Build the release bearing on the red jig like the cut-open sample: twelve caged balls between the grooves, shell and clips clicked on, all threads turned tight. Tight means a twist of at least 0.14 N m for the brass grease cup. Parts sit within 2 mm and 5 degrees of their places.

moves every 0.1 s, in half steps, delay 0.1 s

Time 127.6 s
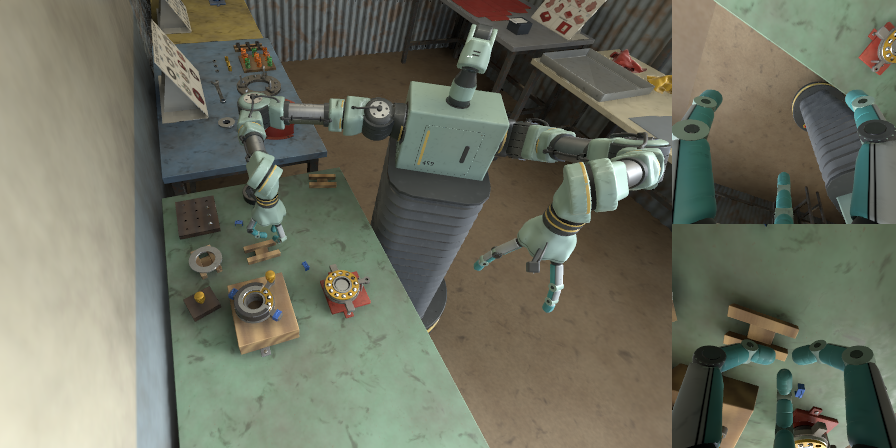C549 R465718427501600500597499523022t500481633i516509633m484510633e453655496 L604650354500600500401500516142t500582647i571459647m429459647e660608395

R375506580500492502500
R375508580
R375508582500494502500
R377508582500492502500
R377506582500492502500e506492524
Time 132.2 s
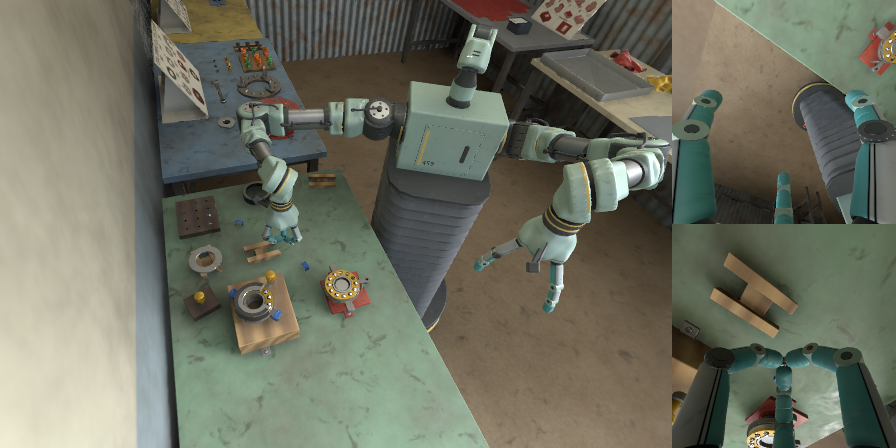C549 R479716420500600500588500548006t500489632i510505632m490506632e453660485 L604650354500600500401500516142t500582647i571459647m429459647e659608395

R637484423500490500500
R637486423500492500500
R637486421498492500500
R637488423498492500500
R633494425500490500500
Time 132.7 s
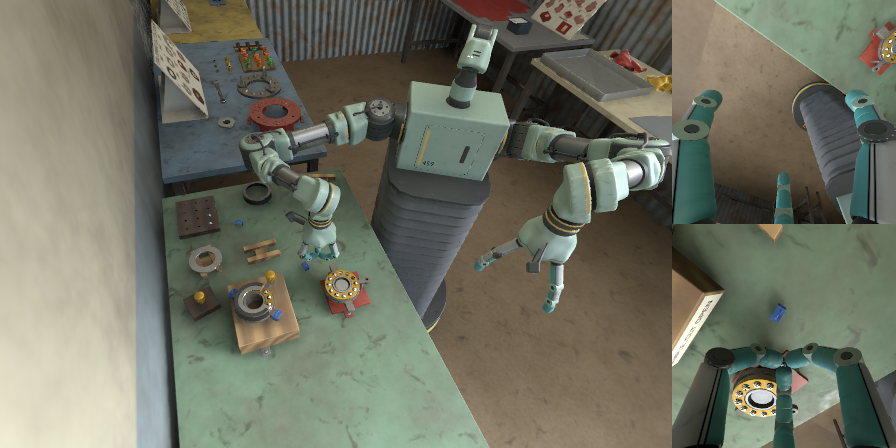C549 R505714404500600500585500553006t500489632i510505632m490506632e460666457 L604650354500600500401500516142t500582647i571459647m429459647e660607395

R618506434500492500500
R595520448500492500500
R562528468
R533530486
R514524495
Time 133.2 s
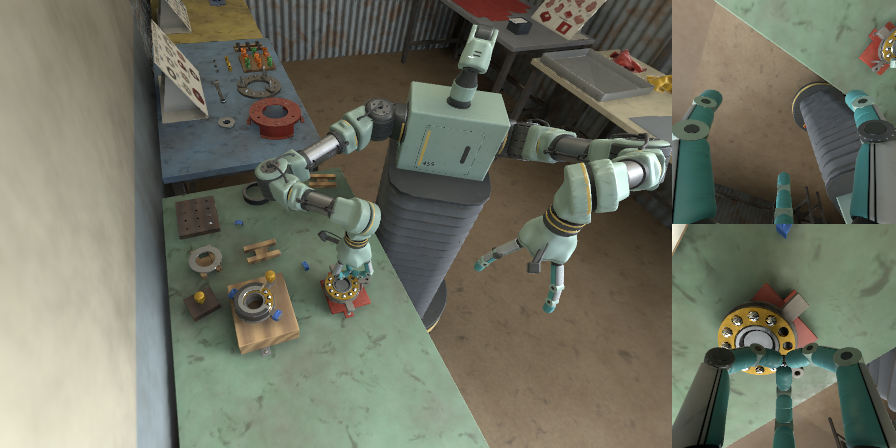C549 R526716392500600501582500558006t500489632i510505632m490506632e473669435 L605650354500600500401500516142t500582647i571459647m429459647e660607395

hold
hold
hold
hold
hold
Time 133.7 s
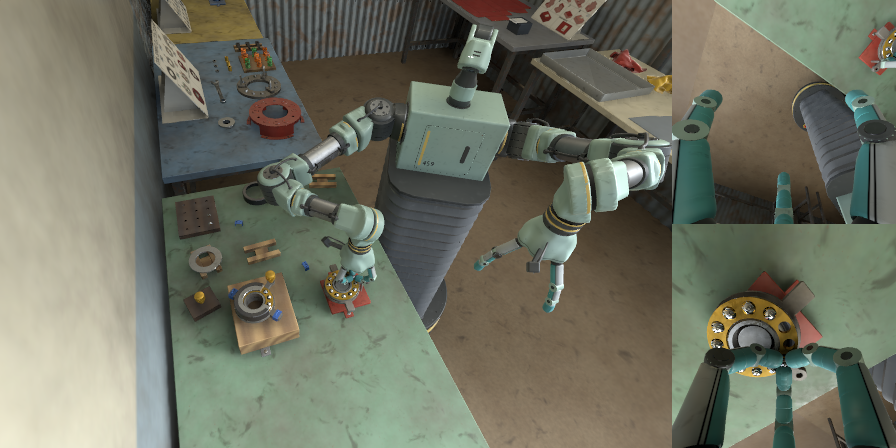C549 R528719391500600500581500558006t500489632i510505632m490506632e474672434 L604650354500600500401500516142t500582647i571459647m429459647e660607395

hold
Rt500502499i498499499m502498499
R502494502t500501500i499500500m501500500
R502492502t500498500i501501500m499501500
R502490502t500497500i502501500m498501500
R498482504t500496499i504502499m497502499
R491474509500502500500t500494500i505503500m495503500
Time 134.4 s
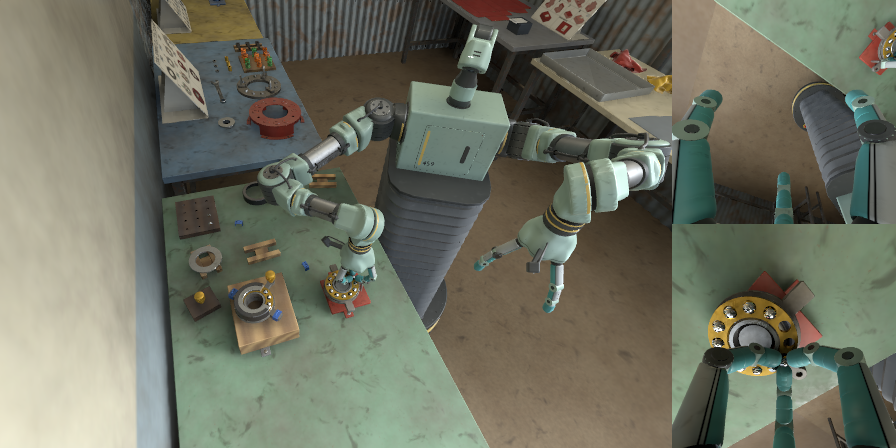C549 R528719391500600500581500558009t500487633i511506633m489507633e474671434 L604650354500600500401500516142t500582647i571459647m429459647e660607395

R467470520t500495500
R440472536500506500500
R409480552500506500500
R388488564500508500500i501501500
R376496570500508500500
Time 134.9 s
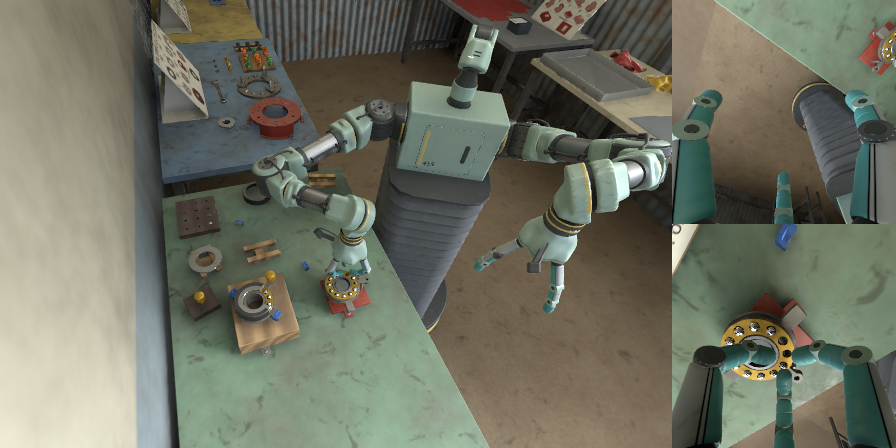C549 R521715395500600500583500556021t500481633i516509633m484510633e468668441 L604650354500600500401500516142t500582647i571459647m429459647e660607395

R373502573500510500500
R371506573500510500500
R371506573500510500500
R371506573500508502500
R371508573500508502500
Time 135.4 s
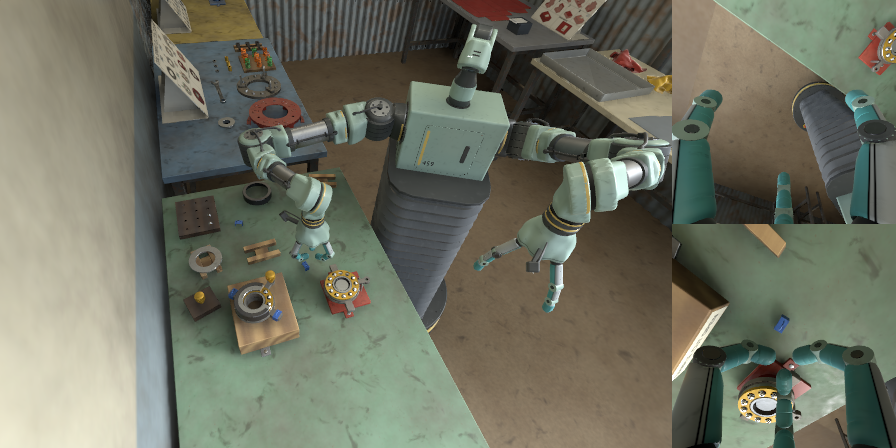C549 R496715408501600500586499551022t500481633i516510633m484510633e456664466 L604650354500600500401500516142t500582647i571459647m429459647e660607395

R371508573500508502500
R371508573500510502500
R371508573500510500500
R371508573500510500500
R371508575500510500500
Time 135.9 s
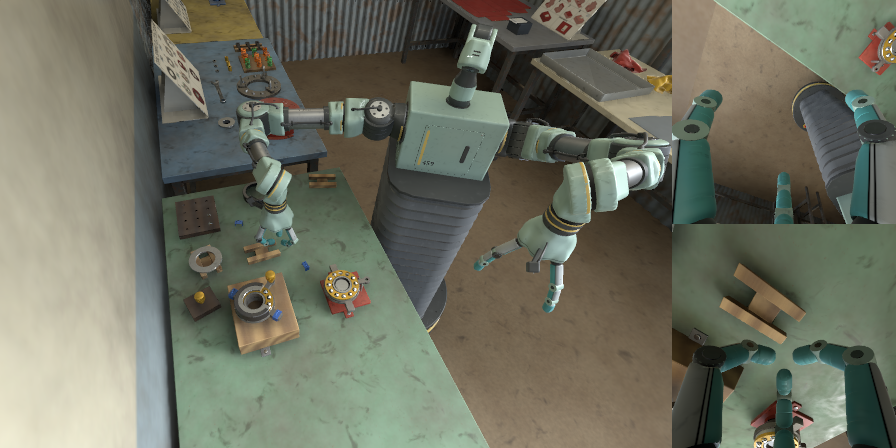C549 R471717421500600500589500546022t500481633i516510633m484510633e452658490 L604650354500600500401500516142t500582647i571459647m429459647e660608395

R371508575500510502500
R371508573500510502500
R371508573500508502500
R371508573500508502500
R371508575500510502500
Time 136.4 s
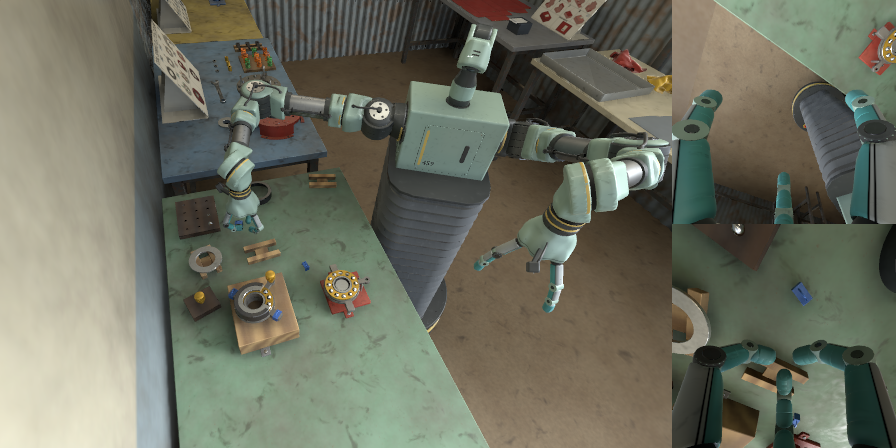C549 R445720435501600500591499540022t500481633i516510633m484510633e453651504 L604650354500600500401500516142t500582647i571459647m429459647e660608395

R373510573500510502500
R376512570500510502500
R394518561
R417524550500506502500
R448530532
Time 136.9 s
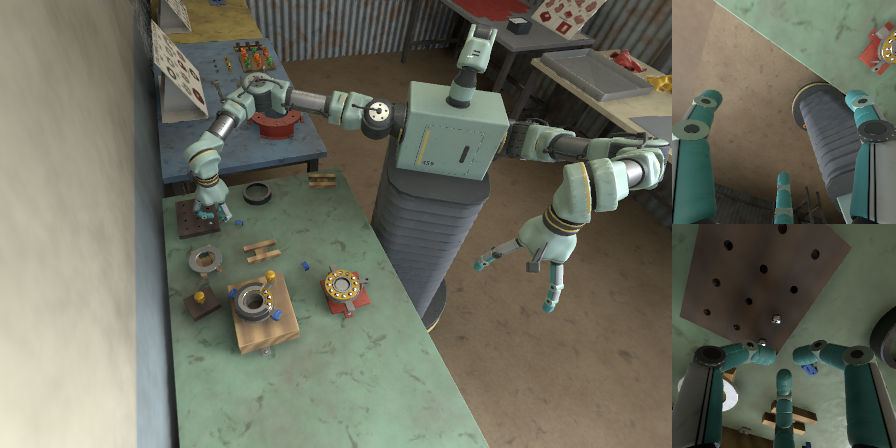C549 R421723448501600500594499535022t500481633i516510633m484510633e454648508 L604650354500600500401500516142t500582647i571459647m429459647e660608395

R475532518
R492524507
R500514502
R502504502
hold
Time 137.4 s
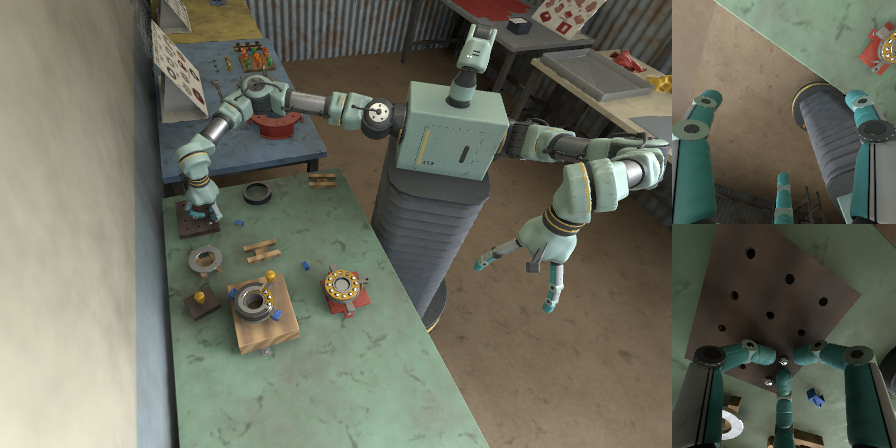C549 R414728452500600500594500534022t500481633i516510633m484510633e454650507 L604650354500600500401500516142t500582647i571459647m429459647e660608395

hold
hold
Rt500505500i496497500m505497500
hold
Rt500505500i496497500
Rt500504500i495498500m505497499
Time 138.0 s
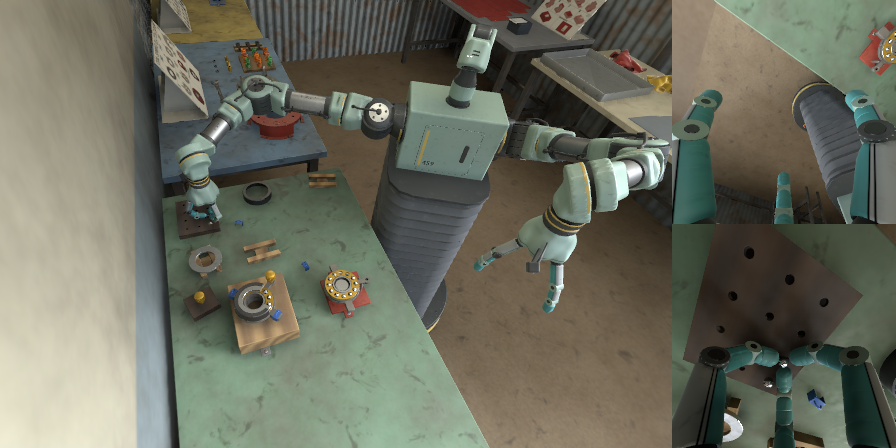C549 R414729452500600500594500534014t500485633i513507633m488507633e454650507 L604650354500600500401500516142t500582647i571459647m429459647e660608395

Rt500504500i495498500m505497500
Rt500499500i495498500m502498500
Rt500500499i499499499m501499499
Rt500503498i497498497m504497496
Rt500506497i495497495m507496494
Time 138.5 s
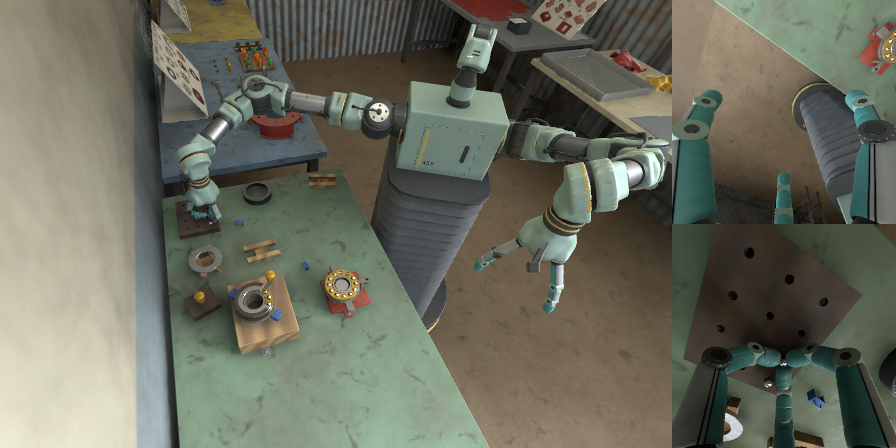C549 R414728452500600500594500534008t500487633i510506633m490506634e454650507 L604650354500600500401500516142t500582647i571459647m429459647e660608395

Rt500504498m506497496
R504488500i496498497
R506474500m505497497
R523460490498496500500e501502510
R553456476498490500500
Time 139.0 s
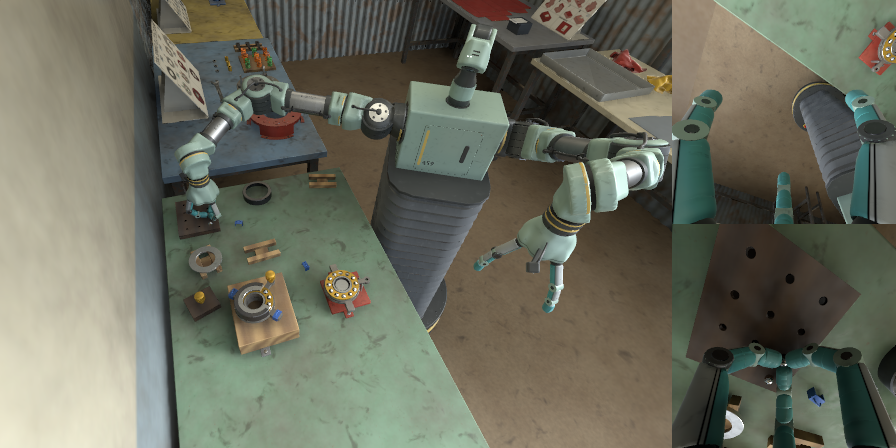C549 R414727452500600500594500534006t500488632i509505632m491506633e454649507 L604650354500600500401500516142t500582647i571459647m429459647e660608395

R585460458500482500500
R613470444500476500500
R630476435500474500500
R638482431500472498500
R642484428500472498500
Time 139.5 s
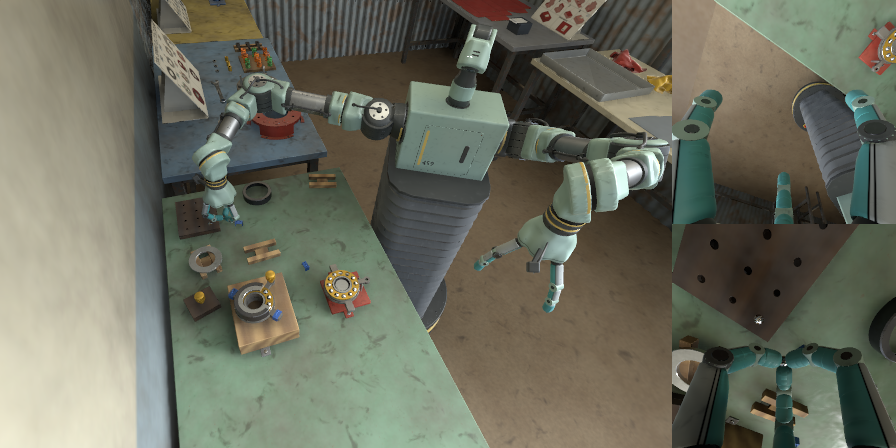C549 R432721442500600500589500545006t500488632i509505632m491506633e454649509 L604650354500600500401500516142t500582647i571459647m429459647e660608395

R642484428500470498500
R644484428500470500500
R642484430500470500500
R644484428500470500500
R642484430500472500500
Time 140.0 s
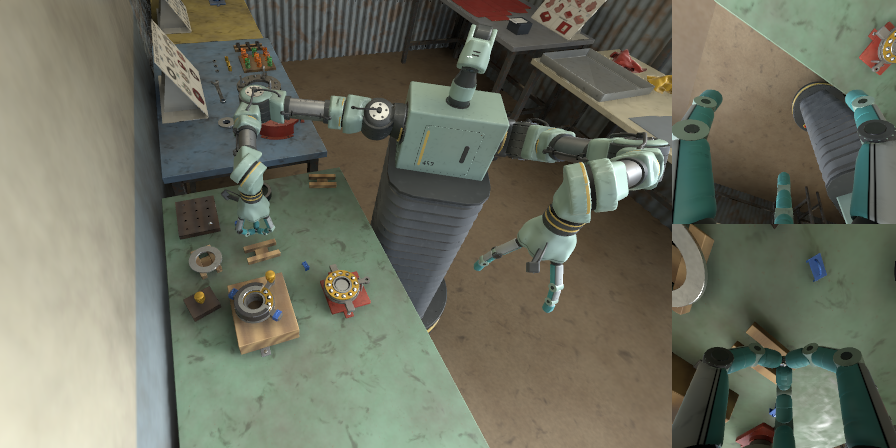C549 R458719428500600500579500562006t500488632i509505632m491506633e453653500 L604650354500600500401500516142t500582647i571459647m429459647e659608395

R644484428500470500500
R642482428500472500500e508540377
R642484428500470498500
R642482428500472498500
R644482428498470498500
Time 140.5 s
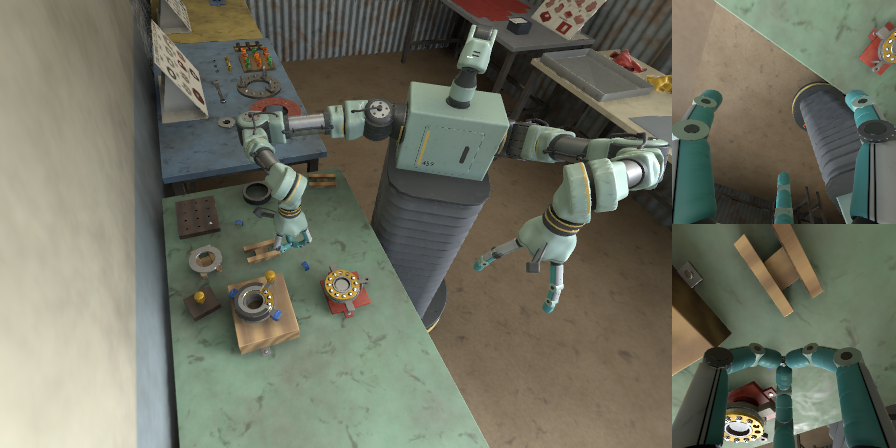C549 R485716414500600500565500576006t500488632i509505632m491506633e453662479 L604650354500600500401500516142t500582647i571459647m429459647e659608395

R644484428498470500500
R642484428498470500500
R642486430500470500500
R628494437500474500500
R607510449500478500500
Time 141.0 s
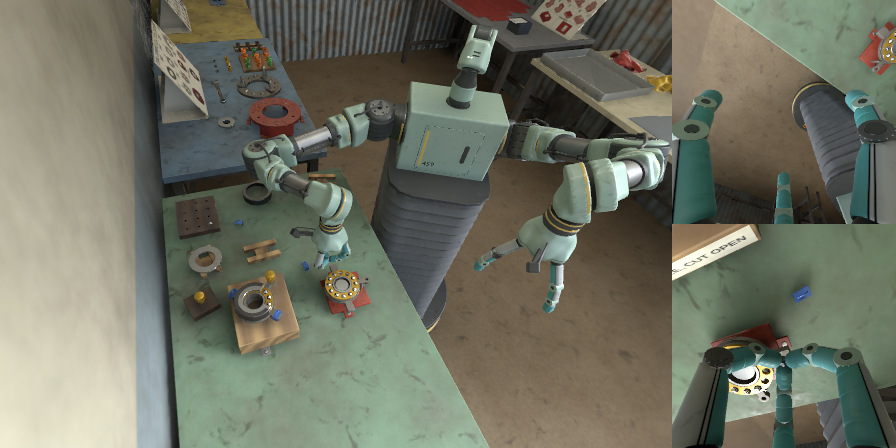C549 R512714400500600500549500587006t500488632i509505632m491506633e462666452 L604650354500600500401500516142t500582647i571459647m429459647e659608395

R576524465
R545532481500492500500
R522528493
R508518497
hold
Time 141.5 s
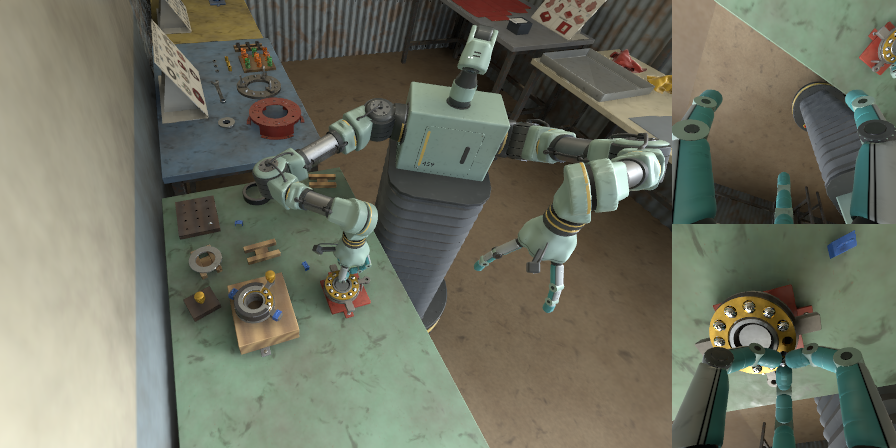C549 R524718394500600500542500591006t500488632i509505632m491506633e470669438 L604650354500600500401500516142t500582647i571459647m429459647e659608395

R502502502
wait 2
Ri497498498m504497497
R502494502t500501499i499499499m501499499
Rt500499500i501500500m499500500
R500490502t500498500i502501500m498501500
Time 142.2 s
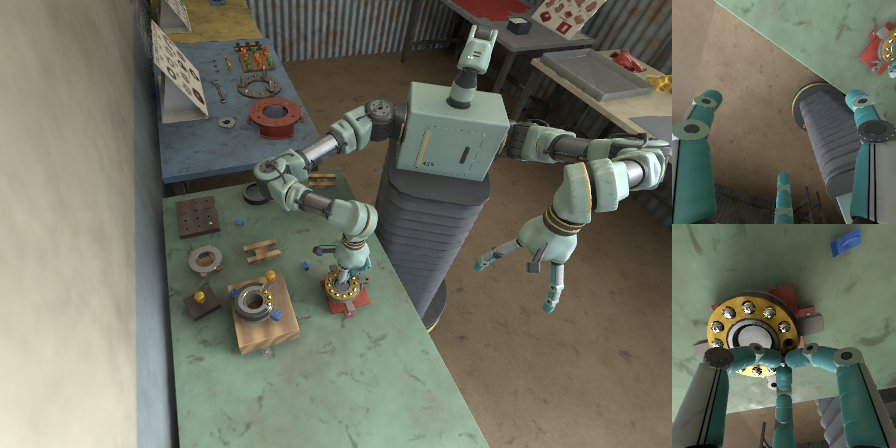C549 R524719394500600500542500591007t500488632i510505632m490506633e471670438 L604650354500600500401500516142t500582647i571459647m429459647e659608395

R498482504t500497500i503502500m497502500
R490472507500502500500t500496500i504502500m496502500
R467470518500508500500t500495500i505503500m495503500
R438472532498514500500
R407482546498520500500
